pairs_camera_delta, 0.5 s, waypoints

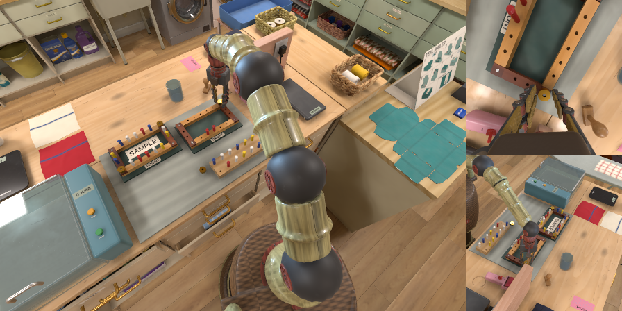R -63 -266 1051, -1 50 86, -91 -37 21, 37. Camera 838, 0 -50 -86

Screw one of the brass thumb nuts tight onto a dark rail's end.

position x=+0 y=+0 z=+0 rotation rx=-0.1 ry=-11.9 rz=-20.9 grip=-19
